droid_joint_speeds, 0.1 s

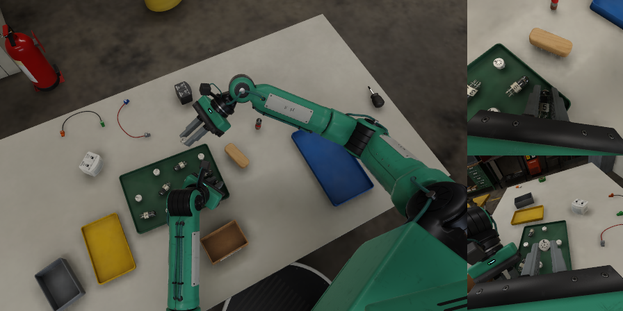R joints 33 35 -31 90 -85 64 -51, 643 -145 174, 20 86 -47, 96 -27 -11, 18. L joints 25 3 -45 90 43 -72 144, 526 -136 40, 8 -63 -77, -99 -13 0, 18. Torso joints 739. Camera 276 107 1067, 24 -31 -92, -74 -67 3

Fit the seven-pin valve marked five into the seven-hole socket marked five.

[0.00, 0.00, 0.00, 0.00, 0.00, 0.00, 0.00, 1.00, 0.01, -0.01, 0.01, 0.02, 0.00, -0.03, 0.02, 1.00, -0.001]
